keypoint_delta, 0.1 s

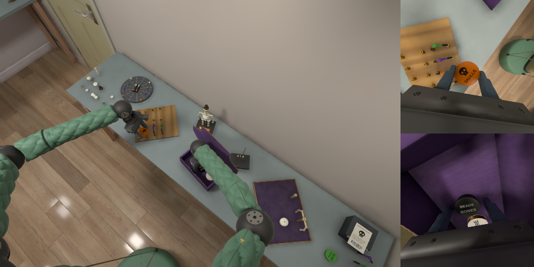R 6 1247 414, 8 99 -14, 84 0 54, 74. L -319 1114 572, 25 97 -8, -30 0 -95, 52. Base. Camera 1266, 0 89 45, 100 0 0

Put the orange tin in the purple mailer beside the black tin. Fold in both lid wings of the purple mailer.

R500494499501499501501499501 L507501498503500507499500491 B500500500
